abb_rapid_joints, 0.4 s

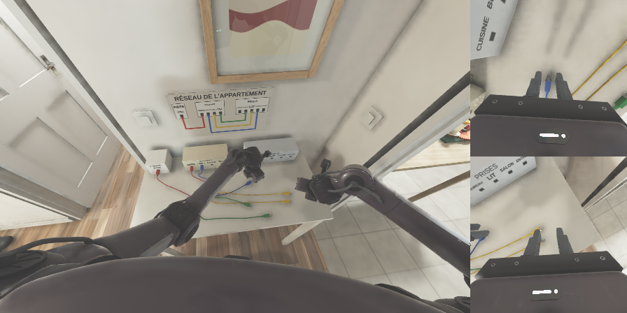R joints 21 60 -41 120 -66 -57 132, 454 -262 145, 48 -12 -87, -24 -97 1, 30. L joints 30 -9 -28 56 -36 -76 12, 542 -52 35, 11 -9 -99, -80 -60 -3, 27. Torso joints 854. Base. Head 5 52. Camera 130 4 738, 61 5 -79, 9 -100 0
T_ROB_R: MoveAbsJ [21.2,59.6,-40.5,120.5,-65.9,-56.6,132.1], vmax, fine, tool0;
T_ROB_R: g_MoveTo 29.8;
T_ROB_L: MoveAbsJ [30.0,-8.8,-28.5,56.4,-36.0,-75.7,12.3], vmax, fine, tool0;
T_ROB_L: g_MoveTo 26.7;
Set_torso [854.2];
Set_base [0.0,0.0,0.0];
Set_head [5.0,52.0];

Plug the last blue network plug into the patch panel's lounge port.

T_ROB_L: MoveAbsJ [30.7,-8.4,-30.6,53.0,-33.9,-72.0,11.6], vmax, fine, tool0;
Set_head [4.9,52.0];
